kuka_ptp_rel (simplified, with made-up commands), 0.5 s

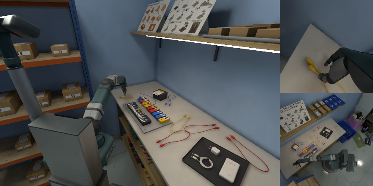R joints -6 63 48 34 -10, 825 96 60, -1 -10 -99, 97 24 -3, 17, tips 15 25 124, 16 69 125, 6 44 74. Torso joints 603. Base. Camera -438 -438 742, 86 25 -45, 26 -96 -3

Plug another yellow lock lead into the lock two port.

PTP_REL {A1 -0.48, A2 0.88, A3 0.02, A4 -0.86, A5 0.45}
GRIP(16.6)
